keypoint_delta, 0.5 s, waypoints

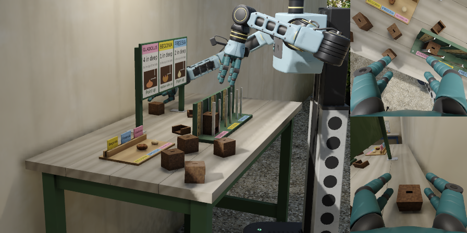R -80 420 2110, -52 28 -81, -84 0 55, 68, tips 19 -42 131, 19 42 131, -19 42 131, -19 -42 131. L 176 260 1622, -26 97 0, 3 0 100, 69, tips 19 43 132, 19 -43 131, -19 -43 131, -19 43 131. Base. Camera 498, 0 24 97, 100 0 0

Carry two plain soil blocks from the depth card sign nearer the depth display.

R500548499495500503503500499t500500500i500500500m500500500r500500500 L500500500500500505500500496t500500500i500499500m500500500r500500500 B500500500
